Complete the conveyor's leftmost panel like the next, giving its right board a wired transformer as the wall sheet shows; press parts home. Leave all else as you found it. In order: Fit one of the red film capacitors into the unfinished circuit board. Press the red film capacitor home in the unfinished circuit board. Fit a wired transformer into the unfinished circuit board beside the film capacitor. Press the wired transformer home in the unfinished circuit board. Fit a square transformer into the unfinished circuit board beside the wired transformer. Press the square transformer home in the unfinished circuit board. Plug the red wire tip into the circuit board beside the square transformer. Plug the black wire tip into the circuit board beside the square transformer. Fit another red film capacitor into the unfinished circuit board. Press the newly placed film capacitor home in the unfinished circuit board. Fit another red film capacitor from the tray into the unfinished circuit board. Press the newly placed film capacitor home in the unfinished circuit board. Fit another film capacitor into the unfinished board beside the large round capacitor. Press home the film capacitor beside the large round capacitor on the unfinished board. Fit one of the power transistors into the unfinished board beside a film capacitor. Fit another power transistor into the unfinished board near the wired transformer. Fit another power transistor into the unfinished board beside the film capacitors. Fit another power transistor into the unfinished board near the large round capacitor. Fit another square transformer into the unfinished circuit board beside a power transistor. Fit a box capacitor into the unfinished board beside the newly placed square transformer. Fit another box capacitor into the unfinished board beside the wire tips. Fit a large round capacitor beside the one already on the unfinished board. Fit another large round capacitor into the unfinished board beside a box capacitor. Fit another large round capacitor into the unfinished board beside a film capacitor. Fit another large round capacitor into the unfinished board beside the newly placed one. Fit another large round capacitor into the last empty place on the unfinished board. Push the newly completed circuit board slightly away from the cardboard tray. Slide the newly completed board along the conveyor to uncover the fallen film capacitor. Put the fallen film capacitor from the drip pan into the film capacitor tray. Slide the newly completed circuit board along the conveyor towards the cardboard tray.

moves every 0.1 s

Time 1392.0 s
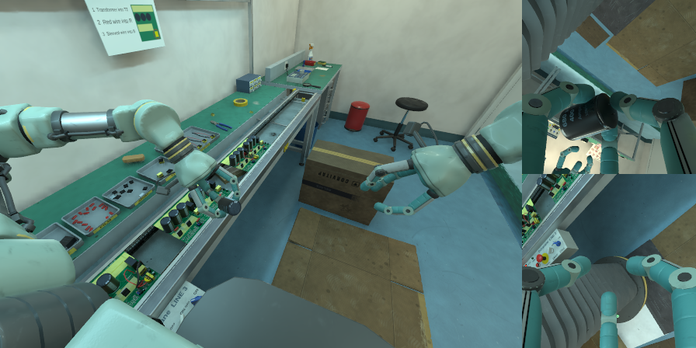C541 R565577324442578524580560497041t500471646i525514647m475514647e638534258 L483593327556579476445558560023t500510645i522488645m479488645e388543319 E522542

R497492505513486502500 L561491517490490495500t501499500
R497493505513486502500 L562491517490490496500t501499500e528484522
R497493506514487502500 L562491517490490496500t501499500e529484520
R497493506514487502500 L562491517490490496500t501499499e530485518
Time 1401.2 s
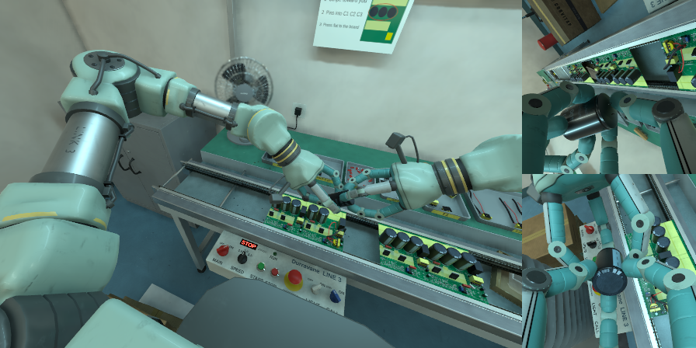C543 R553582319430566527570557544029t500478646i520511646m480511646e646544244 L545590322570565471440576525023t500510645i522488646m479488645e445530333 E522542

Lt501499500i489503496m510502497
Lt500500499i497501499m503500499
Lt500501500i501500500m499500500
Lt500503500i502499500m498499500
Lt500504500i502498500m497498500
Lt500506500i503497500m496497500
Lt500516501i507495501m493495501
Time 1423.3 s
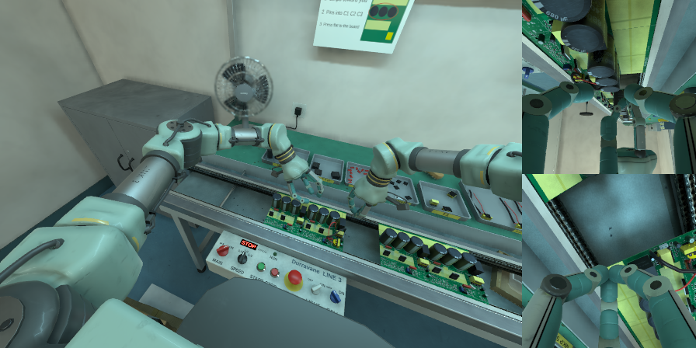C543 R586635348500600500403500475001t500492647i507504648m492505648e611545283 L547626359559573465514534593036t500526647i523487647m478487647e464564337 E522542

R509514498500483499500t500504498i494496496m505497497
R506519498500489500500t500505497i492495495m507496496
R502523499t500506497e475523517
R499525499e474523516
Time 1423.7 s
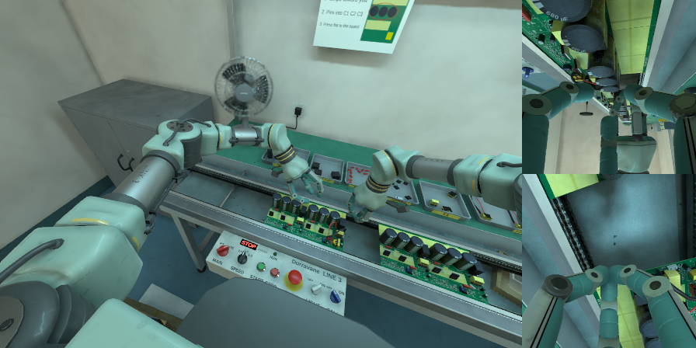C543 R588641348500600500407500463000t500493647i506504647m493504647e612550284 L547626359559573465514534593036t500526647i523487647m478487647e464563337 E522542

R498523499i493496497e473521517
R497519499t500505498
R498516499
R499509500
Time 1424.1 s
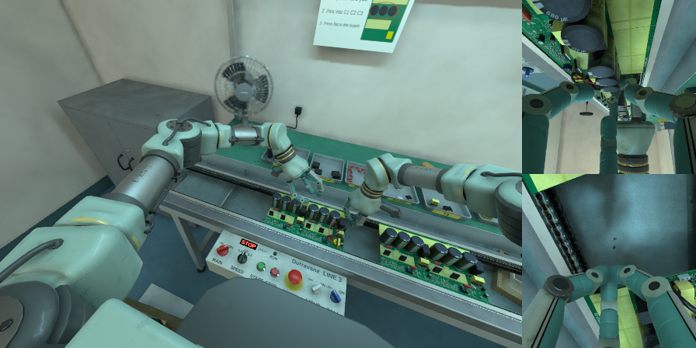C543 R587648348500600500407500463000t500493647i506504648m493504647e610556284 L547625359559573465514534593036t500526647i523487647m478487647e464563337 E522542

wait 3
Ri494496496
R499501498t500504497i494497496
R497501499m506496497
R495501500
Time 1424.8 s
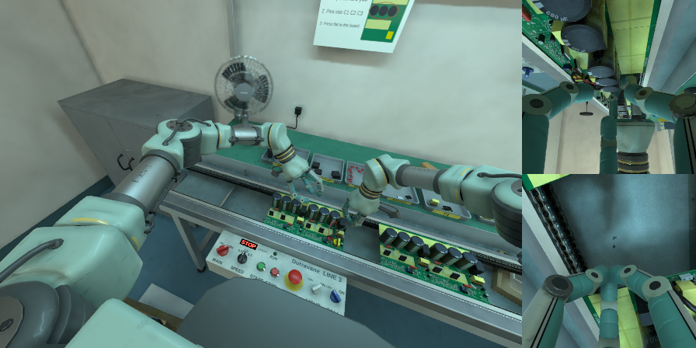C543 R586648349500600500407500464000t500493647i506504648m493504647e610557285 L547625359559573465514534593036t500526647i523487647m478487647e464563337 E522542

R495501501t500504498
R495501500
R494502500m505497497
R494502500
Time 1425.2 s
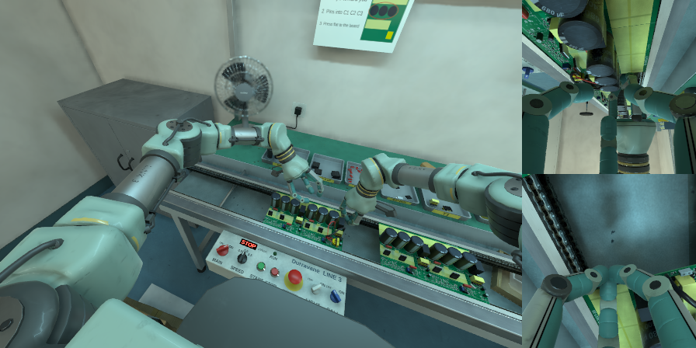C543 R584648350500600500407500464000t500492647i506503648m494503647e608557286 L547625359558573465514534593036t500526647i523487647m478487647e464563337 E522542

R494502501
R494502501
R494502501t500504498
R494502500i494497497m504498498
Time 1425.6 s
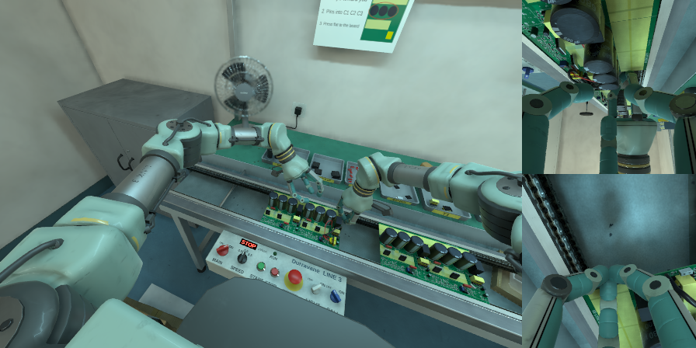C543 R581648351500600500407500464000t500492647i506503648m494503647e606557287 L547625359559573465514534593036t500526647i523487647m478487647e464563337 E522542

R494502500
R494502500
R494502500m504499498
Ri495498497
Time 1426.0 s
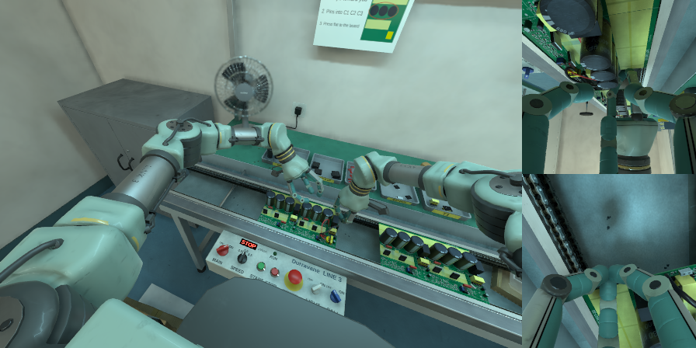C543 R579648352500600500407500464000t500492647i507503648m494502647e604558288 L547625359558573465514534593036t500526647i523487647m478487647e464563337 E522542

hold
Rt500504498
hold
Rt500503498
R501501498m504500498 L500498498t500503500i503498500m497499500
R504498497 L496481500t500512500i510494500m490494500
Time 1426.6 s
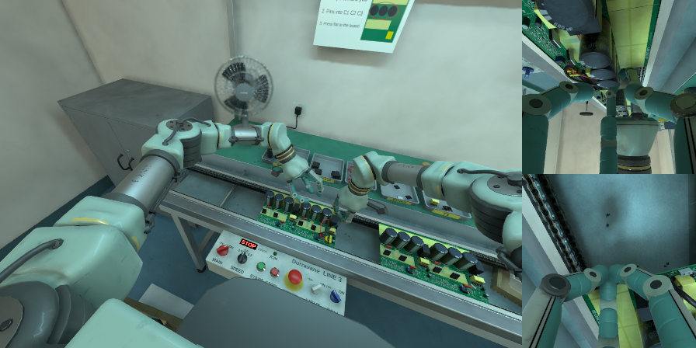C543 R578648352500600500407500464000t500491647i507503647m494503647e604558288 L547625359558573465514534593038t500527647i524486647m477486647e464563337 E522542

R507491495t500503498m503500498 L490463503t500504500i502499500m497499500
R509476495 L484463500500495504500t500508500i507496500m492496500
R508462494 L480478494500488508500t500512500i512493500m488493500
R506453492t500496500i502501499m498502499 L479494488499483511500t500521500i519489500m481489500
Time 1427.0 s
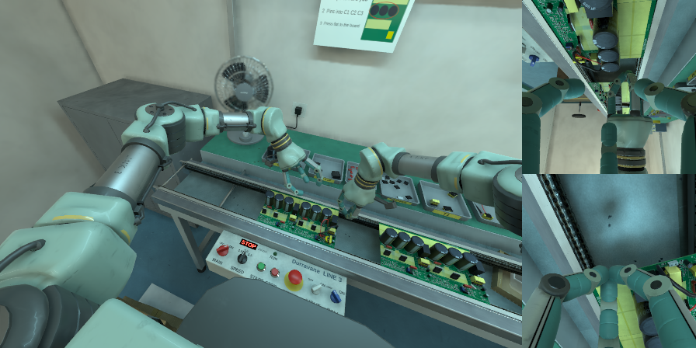C543 R580638351500600501407500463000t500492646i506504647m493504647e607552286 L541614359557576470503535594063t500540647i534481647m466481647e457554337 E522542

R502451489t500497500 L478500487499481511500t500521500i519489500m481489500
R497452482500501500500t500487500i512507500m489508500 L478504487499481511500
R491456475501502500500t500480500i519511500m482511501 L478504487500481511500i507496499
R488470473504507500500t500474500i524514500m476514501 L478504487500480510500e460486491
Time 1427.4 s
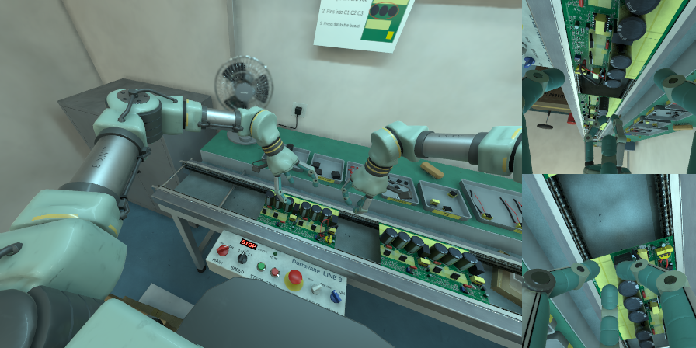C543 R578620344500600502406501465028t500476646i518510647m482511646e613537281 L532615355552584483476534591098t500557647i549472647m451472647e447547336 E522542

R485486476507513502500t500473500i525515500m475514500 L478503487500480509500e461486490
R483498479509517503500t500474500i525515500m475514500 L479504486500479508500
R483503481509518505500t500477500i522513500m478512500 L479505487500479508500
R483502481510518505500t500486500 L479504487500479508500
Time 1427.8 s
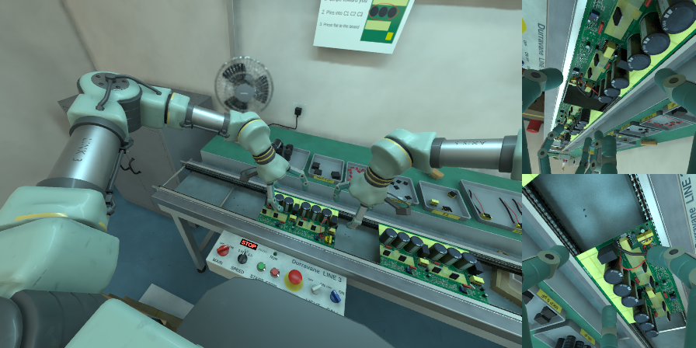C543 R571619337497599513401499485092t500445647i546527647m454527647e618532275 L523617352546589497450530581099t500558647i550471646m450471647e441539334 E522542

R483502481510518506500m493504500 L478504487501479507500
R482502480510518506500 L479504486501479506500
R482502480509518507500i501500500 L478504486502478506500e460507488
R483502480509518508500i500499500 L478504487502478505500e459513488
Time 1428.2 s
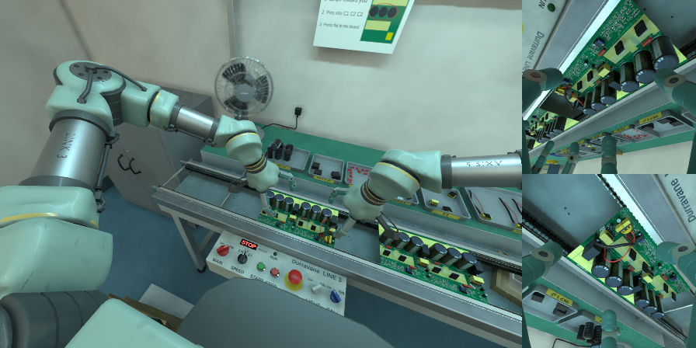C543 R564619331494596527401492507101t500442647i551529647m450529647e622531272 L514617348539592510427523565099t500558647i550471646m450471647e436534332 E522542

R483502481509517508500e486510515 L479505487502479504500e457516488
R486503484507515507500i499500500e486515517 L483504489502482503500e459518488
R490502488506512506500e484515519 L487503491502486503500e461521488
R496501493504507504500 L493502494501491502500
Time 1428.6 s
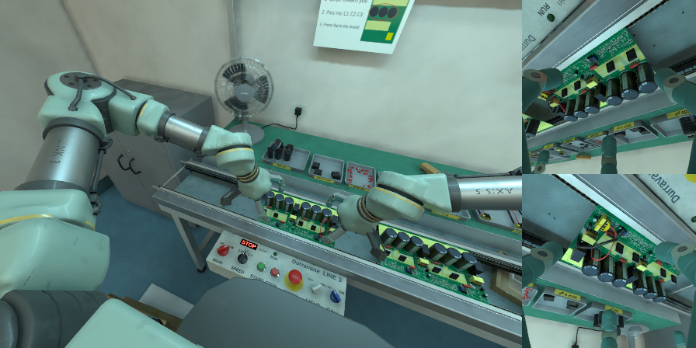C543 R558619326492593536405482524100t500442647i550529647m450529647e626536270 L507618345532592520414519548099t500558647i550471646m450471647e431538331 E522542

hold
hold
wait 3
R503502500
hold
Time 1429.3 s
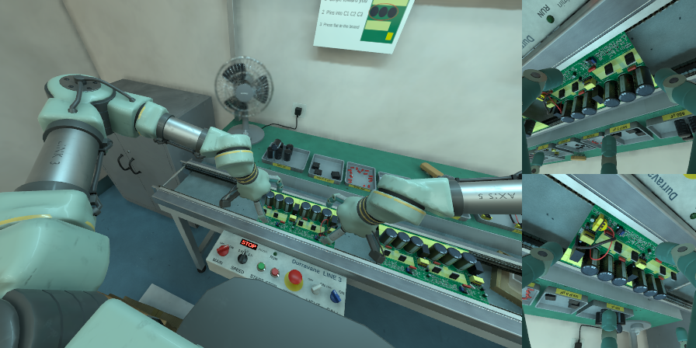C543 R558619325491592537405481525100t500442647i550529647m450529647e627537269 L507618345532592521413519546099t500558647i550471646m450471647e430539331 E522542

R503502500
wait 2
B500500498
B499501492
B499502482
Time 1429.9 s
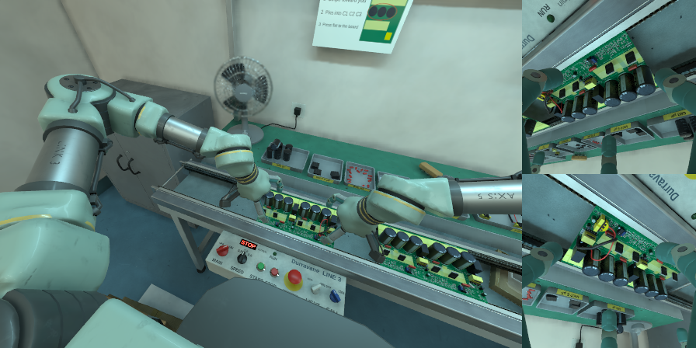C543 R558619326491592537405481525100t500442647i550529647m450529647e627537269 L507618345532592521413519546099t500558647i550471646m450471647e430539330 E522542

B498504471
B498505462
B497506453
B496506445
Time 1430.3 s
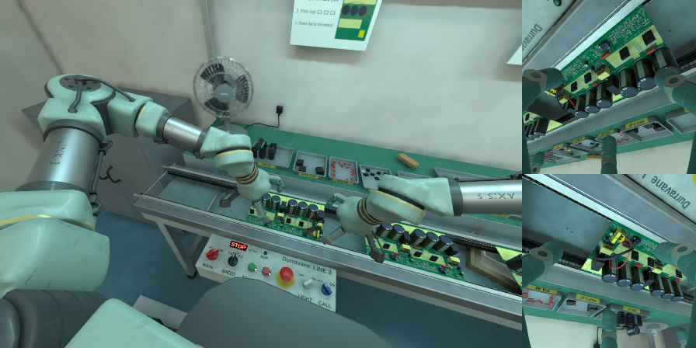C543 R558619326491592537405481525100t500442647i550529647m450529647e627537269 L507618345532592521413519546099t500558647i550471646m450471647e430539331 E522542

B496507437
B496508431
B495509425
B495509421
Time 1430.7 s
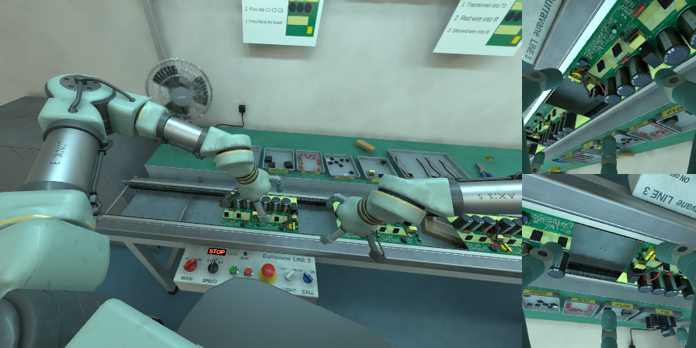C543 R558619326491592537405481525100t500442647i550529647m450529647e627537269 L507618345532593521413519546099t500558647i550471646m450471647e430539330 E522542

B495510418
B495510417
B494510417
B495510419
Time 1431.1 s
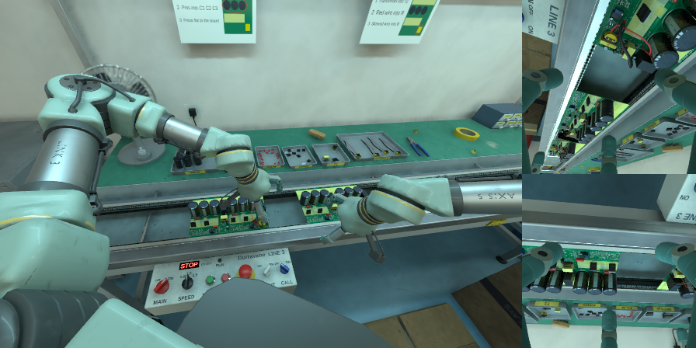C543 R558619326491592537405481525100t500442647i550529647m450529647e628537266 L507618345532593521413519546099t500558647i550471646m450471647e433539333 E522542

B495510421
L499502502500500500500 B495508425
B495508430
B496508436
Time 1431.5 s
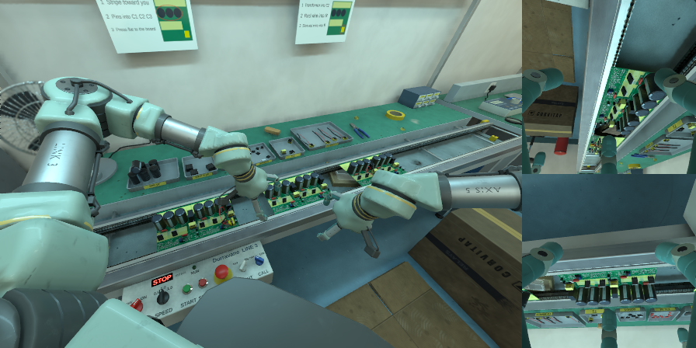C542 R555619331491592538405480524100t500442647i550529647m450529647e621538278 L504617350531592522413518547099t500558647i550471646m450471647e426540340 E522542

B497508443
B497506451
B497505460
B498504469
